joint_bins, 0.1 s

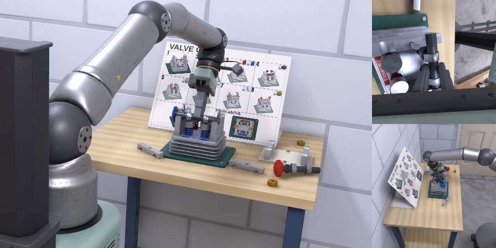R joints 6 57 -10 51 2 100 76, 614 -119 124, -49 0 -87, -87 -1 49, 17. Torso joints 518. Camera -808 -460 545, 92 24 -29, 28 -96 8

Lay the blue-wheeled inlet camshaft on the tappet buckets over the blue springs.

130 115 134 148 126 105 129 1 128
